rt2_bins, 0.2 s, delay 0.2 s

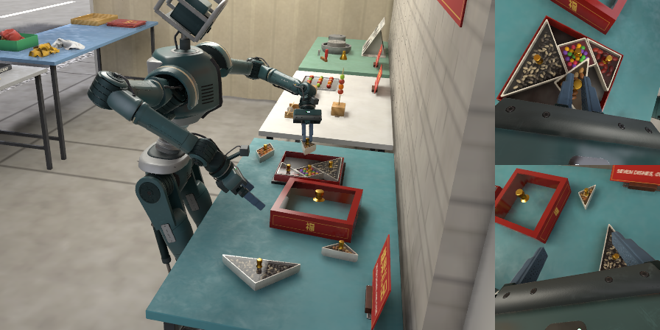R 388 -439 207, 63 33 -70, 47 -88 1, 110. L 460 234 142, 15 -60 -78, -97 -24 0, 14. Base. Camera 658 -1761 903, -20 89 -41, 97 23 3

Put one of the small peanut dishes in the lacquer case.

0 128 128 128 128 128 128 0 123 120 121 130 128 110 254 128 128 128
